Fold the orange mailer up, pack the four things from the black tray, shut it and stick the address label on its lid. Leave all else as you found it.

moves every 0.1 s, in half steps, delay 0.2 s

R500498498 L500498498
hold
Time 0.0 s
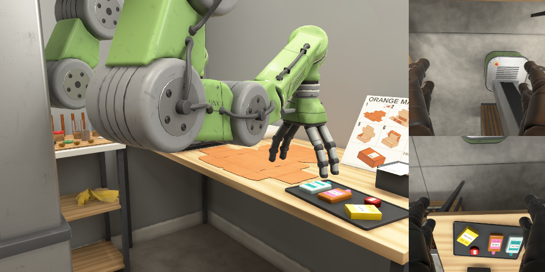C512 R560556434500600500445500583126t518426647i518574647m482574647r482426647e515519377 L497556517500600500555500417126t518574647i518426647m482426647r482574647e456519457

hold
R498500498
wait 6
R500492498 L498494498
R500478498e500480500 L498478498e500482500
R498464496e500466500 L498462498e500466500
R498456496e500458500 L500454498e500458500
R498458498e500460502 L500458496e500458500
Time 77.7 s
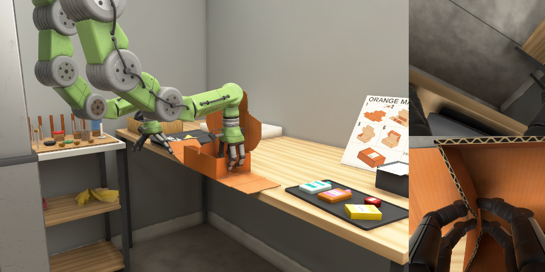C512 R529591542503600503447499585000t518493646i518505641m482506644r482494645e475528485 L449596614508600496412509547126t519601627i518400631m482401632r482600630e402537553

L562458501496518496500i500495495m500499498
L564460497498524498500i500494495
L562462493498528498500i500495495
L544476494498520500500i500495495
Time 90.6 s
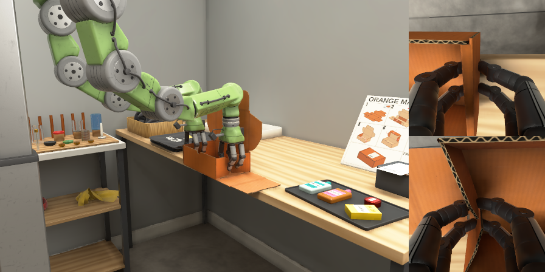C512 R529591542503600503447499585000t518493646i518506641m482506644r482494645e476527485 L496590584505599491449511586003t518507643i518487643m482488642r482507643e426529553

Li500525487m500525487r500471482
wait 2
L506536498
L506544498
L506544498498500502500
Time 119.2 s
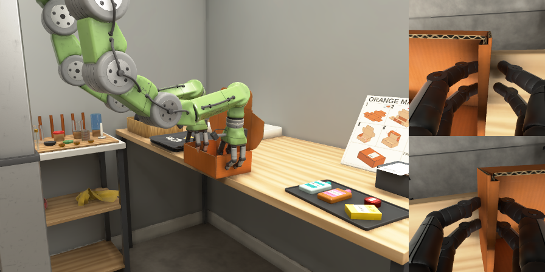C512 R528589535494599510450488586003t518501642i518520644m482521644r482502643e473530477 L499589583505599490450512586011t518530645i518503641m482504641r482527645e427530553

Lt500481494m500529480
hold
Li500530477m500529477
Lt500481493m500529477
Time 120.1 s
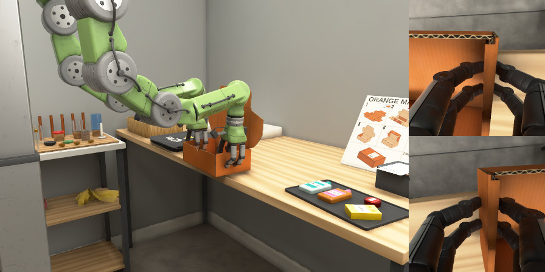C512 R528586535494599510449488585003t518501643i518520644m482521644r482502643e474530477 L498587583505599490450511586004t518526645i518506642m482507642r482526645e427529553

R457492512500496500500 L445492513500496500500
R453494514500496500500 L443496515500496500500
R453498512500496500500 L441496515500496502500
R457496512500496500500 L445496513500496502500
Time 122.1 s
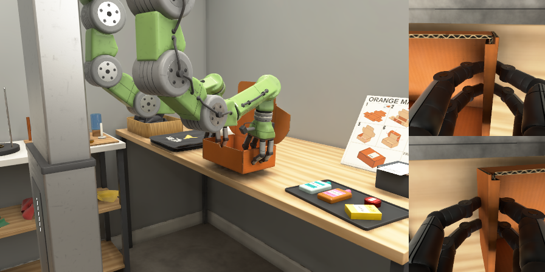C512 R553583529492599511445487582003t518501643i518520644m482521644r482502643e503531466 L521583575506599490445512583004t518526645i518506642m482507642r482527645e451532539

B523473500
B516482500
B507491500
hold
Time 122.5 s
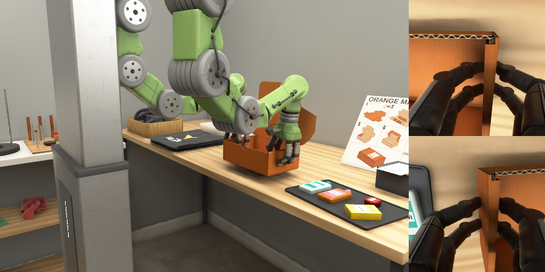C512 R571583523492599511445486582003t518501643i518520644m482521644r482502643e523531460 L539583569505599490445511583004t518526645i518506642m482507642r482527645e470532533

hold
hold
hold
hold
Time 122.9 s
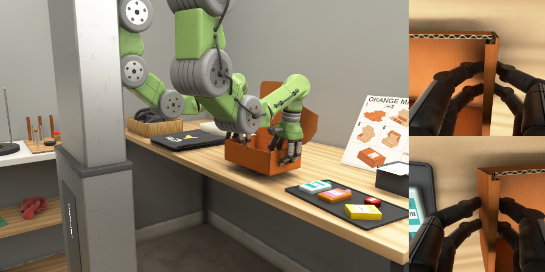C512 R571582523493599511445487582003t518501643i518520644m482521644r482502643e525531459 L539583569506599490445512583004t518526645i518506642m482507642r482527645e473532532

hold
hold
hold
hold
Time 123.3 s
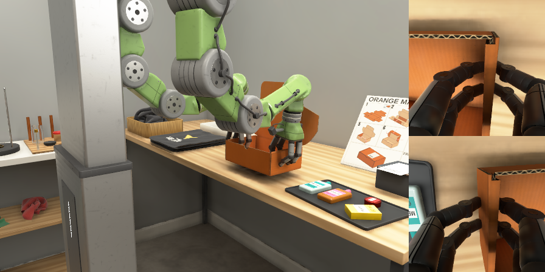C512 R572583523492599511445487582003t518501643i518520644m482521644r482502643e526531459 L540583569506599490445512583004t518526645i518506642m482507642r482527645e473532532

R498506498500500500500 L498506498
R500516498 L500516498i500531473
R500520498 L500520500
R500520498 L500518500
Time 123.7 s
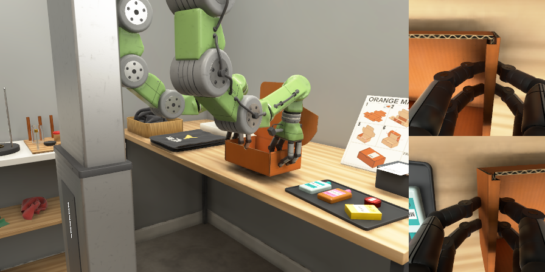C512 R572584523492599511445487582003t518501643i518520644m482521644r482501644e526531459 L540584569506599490445511583004t518526645i518507642m482508642r482527645e473532532

R500520498 L498518498
R500516498 L496516498
R498508498 L496508498
hold
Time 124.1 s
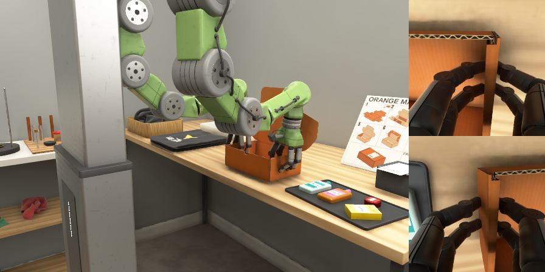C512 R572588523492599510445487582003t518501643i518520644m482521644r482501644e526532459 L540589569505599490445511583004t518526645i518507642m482508642r482527645e473534532

hold
hold
R500496498t500509495i500484494m500483494r500515492 L500496498t500490497i500517488m500515490r500483495
Rt500499500i500499500m500499500r500501500 L500494498t500501500i500501500m500501500r500499500
R500494498i500501500m500501500r500499500 L498494500i500499500m500499500r500501500
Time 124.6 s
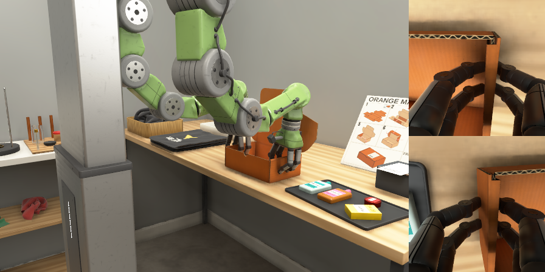C512 R572589523492599511445487582003t518501643i518520644m482521644r482501644e525533459 L540590569506599490445511583004t518526645i518507642m482508642r482527645e472534532

R500494498t500499500i500501500m500501500r500499499 L498494500t500501500i500498500m500498500r500501500
R498494498t500499500i500501500m500501500r500499499 L498494498t500501500i500499499m500498499r500501500
R498488498t500498500i500502500m500501500r500498500 L498488498t500502500i500498499m500498499r500502500
R494464502t500483502i500510501m500510501r500485501 L492462505t500505500i500488501m500488501r500504500
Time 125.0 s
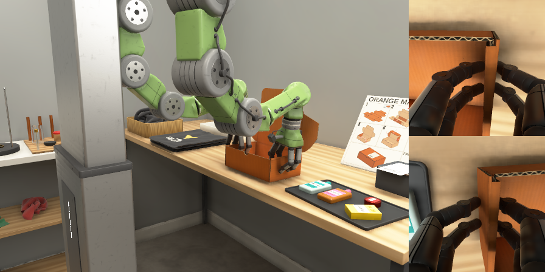C512 R572588523492599511445487582008t518499643i518523645m482523645r482499644e525533459 L540589569506599490445512583009t518529645i518504643m482505643r482530646e473534532

R490438505500500498500t500476502i500517501m500519501r500475502 L487436511502498500500t500505501i500477503m500482503r500504501
R487428507498498498500t500477502i500516501r500475502 L485424513t500503501i500474504m500477504r500502501
R487430507498498498500i500509501m500509501r500483501 L485428511t500500501i500480503m500479503r500500501
R492456505t500494501i500502501m500501501 L491454507500500500500t500497500m500485501r500497500
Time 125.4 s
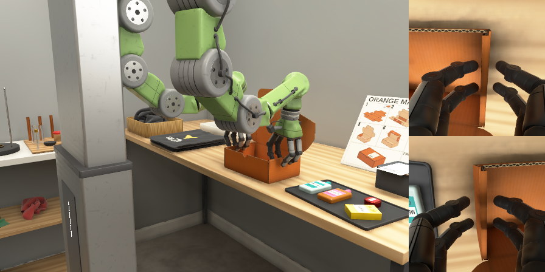C512 R571579524493599511445487582039t518479645i518534646m482536646r482482646e525531459 L538579571506599491445511582029t518534646i518489644m482492644r482534646e472532532

Ri500498500m500497500r500496500 L498484502t500496500r500496500
R500498500i500496500m500496500 Lt500496500i500498500m500496500r500496500
Rt500499500i500496500m500495500 Lt500496500r500495500
Ri500495500m500495500 Lt500496500i500499500r500496500
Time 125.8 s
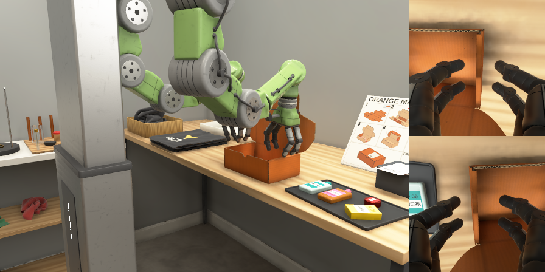C512 R569571525494599510444488582053t518470647i518539646m482539647r482470646e526528461 L537571572506599491445511583040t518531646i518475647m482475646r482531647e472528533

Ri500495500m500495500
Ri500495500m500495500
Rm500496500
L500498498
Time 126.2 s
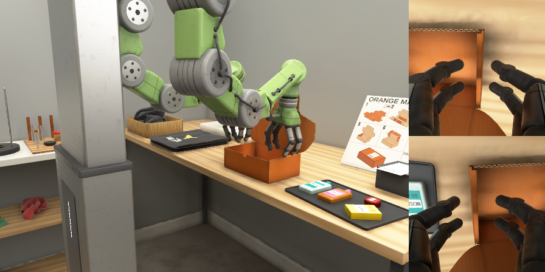C512 R570571525494599510444488582048t518469647i518533646m482534647r482470646e526528461 L537572572506599491445511582037t518527646i518474647m482474646r482527647e473528533

hold
hold
hold
R529490467496502498500t500494500i500506500m500506500r500494500 L491490509504518500500
R561482435494506497500t500490500i500510500m500510500r500490500 L481482518508538501500
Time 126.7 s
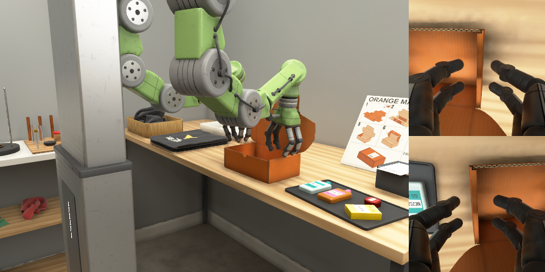C512 R570571525494599510444488582046t518469647i518531646m482531647r482470646e526528461 L537571572506599491445511582037t518526646i518474647m482474646r482527647e473528534

R570488422494508495500 L480480522510544501500
R570500420492506495500r500494500 L480482522508546501500
R564518419492506495500 L480482522508546501500
R552530425492508495500e507508487 L480482524510544501500e496488502
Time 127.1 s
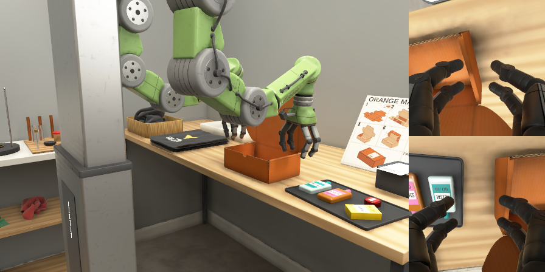C512 R582569512497600506447493585063t518460647i518539646m482540647r482461646e528526458 L534568577504600495468506595037t518526646i518474647m482474646r482527647e472528534

R530522453e505504488 L478482524510544501500
L478482522508544501500
R498498496498500498500 L478482522508544501500
L478482524510544501500
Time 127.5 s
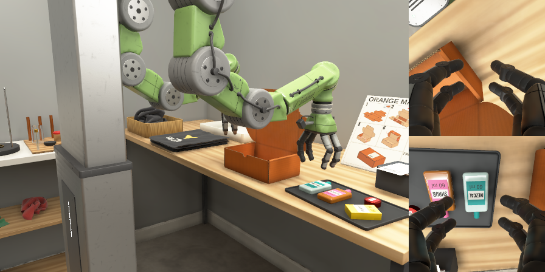C512 R592574499499600502451498587065t518460647i518540646m482541647r482460646e531527454 L529565582502600501502499600037t518526646i518474647m482474646r482527647e471526535

R498500500 L480482524510544501500
L482482522508542501500
L489488511504526500500
L494496502
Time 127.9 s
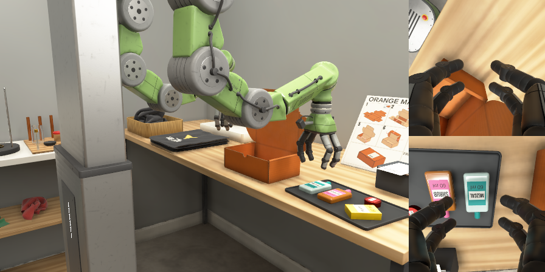C512 R591574499500600501451499587065t518460647i518540646m482541647r482460646e531527454 L525561588503600506535493593037t518526646i518474647m482474646r482527647e470528535

hold
hold
R498530500
R498562500
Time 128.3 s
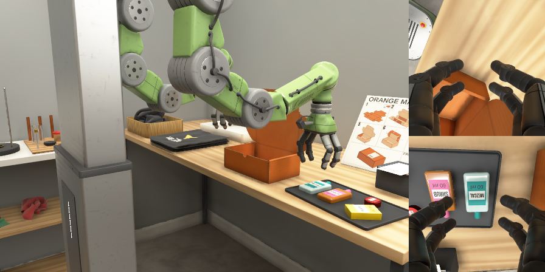C512 R591574499500600501451499587065t518460647i518540646m482541647r482460646e531527454 L524560589504600507542492590037t518526646i518474647m482474646r482527647e470528536

R498566500
R498556500
R498548498
R498540498
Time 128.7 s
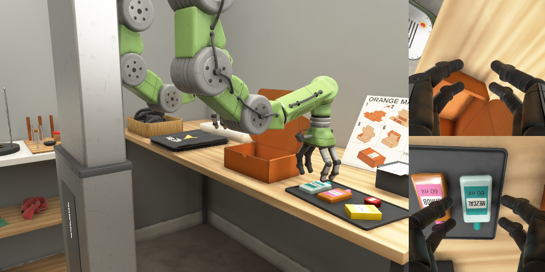C512 R591586500499600500451499587065t518460647i518540646m482541647r482460646e530530453 L524560589504600507542492590037t518526646i518474647m482474646r482527647e470528536

R498522498
hold
hold
Rt500503500i500497500m500497500r500503500
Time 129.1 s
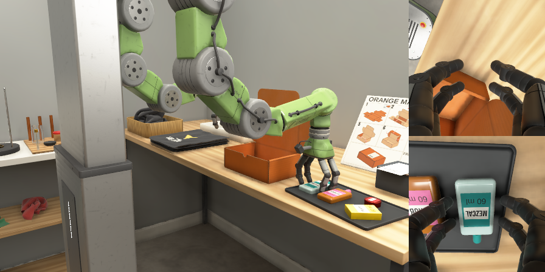C512 R591593500499600501451499587065t518460647i518540646m482541647r482460646e530533453 L524560589504600507542492590037t518526646i518474647m482474646r482527647e470528536

Rt500509500i500492500m500492500r500508500
Rt500512500i500488500m500488500r500512500
Rt500501500i500498500m500498500r500502500
Rt500505499i500491499m500492499r500508499
Rt500510497i500484496m500484496r500515496
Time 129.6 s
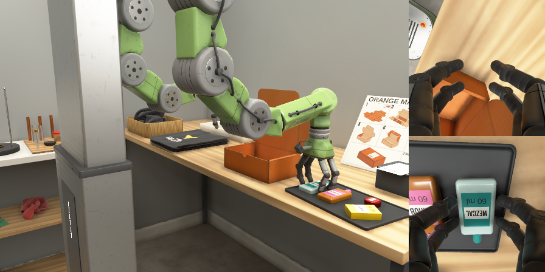C512 R591593500500600501451499587052t518467647i518534647m482534647r482466646e529533453 L524560589504600507542492590037t518526646i518474647m482474646r482527647e470528536

R500494498t500515497i500479495m500479495r500521495
R500466498
R498432498t500513497
R494406502
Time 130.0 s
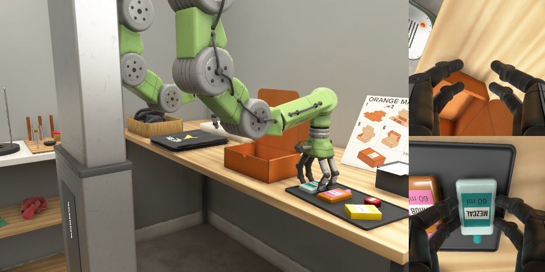C512 R591592499499600501451499587049t518468646i518533646m482532646r482468646e529533453 L524560589504600507542492590037t518526646i518474647m482474646r482527647e470528536

R489396513500498500500
R469418541500492500500
R448448571500488500500
R437474589498490502500
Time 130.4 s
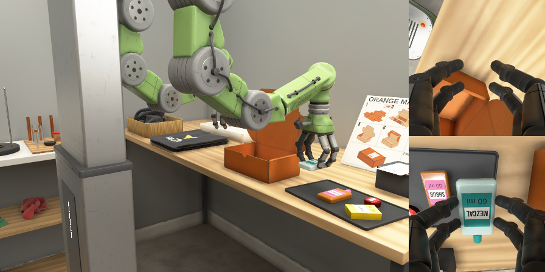C512 R590572502501600501450499586049t518468646i518533646m482532646r482468646e530528454 L524560589504600507542492590037t518526646i518474647m482474646r482527647e470528536

R433488594500494502500
R431496592
R431498592502498500500
R433496592
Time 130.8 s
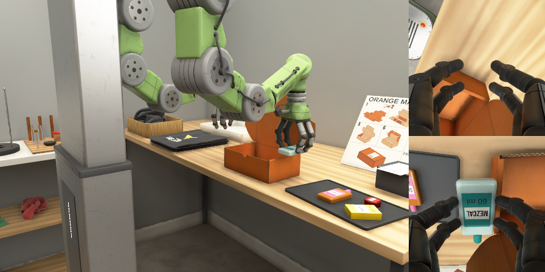C512 R576568521500600501444499583049t518468646i518533646m482532646r482468646e528524462 L524560589504600507542492590037t518526646i518474647m482474646r482527647e470528536

R433496592
R431498592502498502500
R433502590
R442518581502498500500
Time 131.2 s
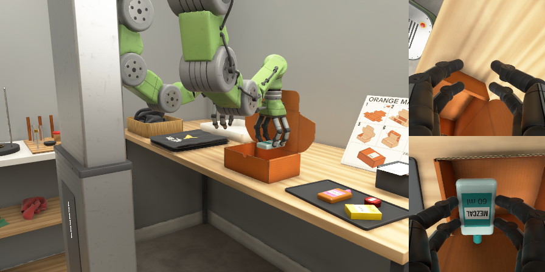C512 R562567542500600500443500582049t518468646i518533646m482532646r482468646e526522474 L524560589504600507542492590037t518526646i518474647m482474646r482527647e470528536

R453538564
R473560534
R491574509
R500578496
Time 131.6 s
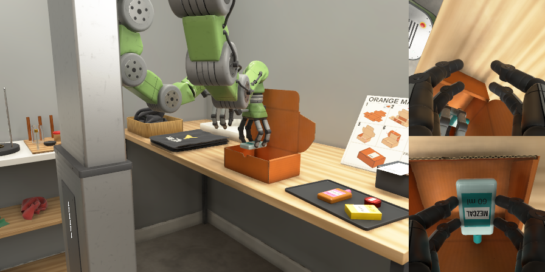C512 R550574559500600500442500582049t518468646i518533646m482532646r482468646e523519486 L524560589504600507542492590037t518526646i518474647m482474646r482527647e470528536

R502570494
R502556496
R502542496
R502520498
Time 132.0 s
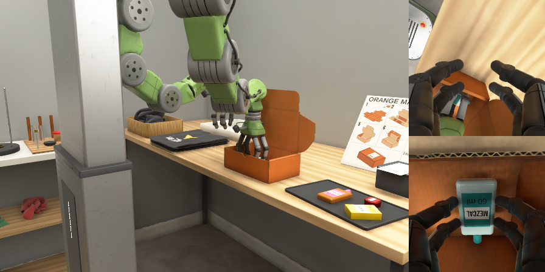C512 R549590559500600500442500582049t518468646i518533646m482532646r482468646e523522486 L524560589504600507542492590037t518526646i518474647m482474646r482527647e470528536

hold
hold
hold
R500498498
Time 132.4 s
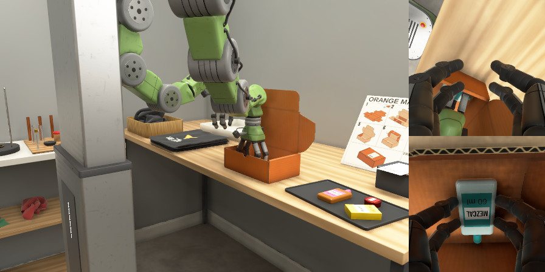C512 R550593559500600501442499582049t518468646i518533646m482532646r482468646e523523487 L524560589504600507542492590037t518526646i518474647m482474646r482527647e470528536

hold
hold
hold
hold
Rt500508498i500487497m500488497r500513497
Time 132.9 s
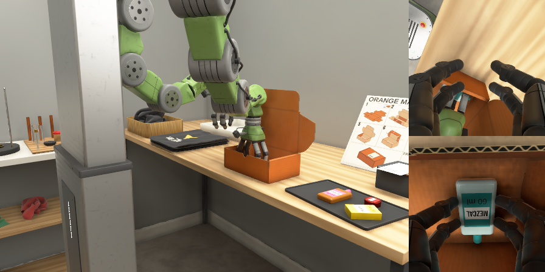C512 R550593559500600501442499582049t518468646i518533646m482532646r482468646e523523487 L524560589504600507542492590037t518526646i518474647m482474646r482527647e470528536

Rt500502500i500497500m500497500r500503500
Rt500499500i500501500m500501500r500499500
Rt500499500i500501500m500501500r500499500
Rt500498500i500502500m500502500r500498500
Rt500498500i500502500m500502500r500498500
Rt500493500i500506500m500506500r500493500
Rt500493500i500507500m500507500r500493500
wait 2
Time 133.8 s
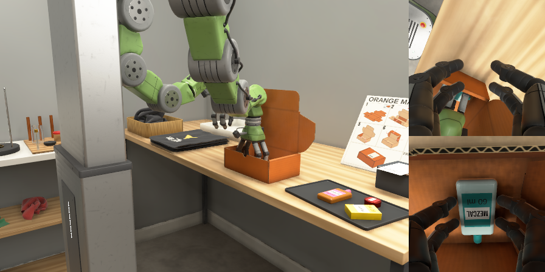C512 R550593559500600501442499582058t518463646i518537646m482537646r482464646e523523486 L524560589504600507542492590037t518526646i518474647m482474646r482527647e470528536

Rt500499500
hold
R500488496
R503454492
R505422488
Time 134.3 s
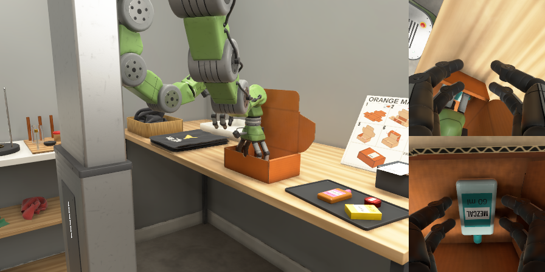C512 R550593559500600501442499582068t518458646i518542646m482542646r482458646e523523486 L524560589504600507542492590037t518526646i518474647m482474646r482527647e470528536

R505408488
R510410479
R526424456498502500500
R544448428
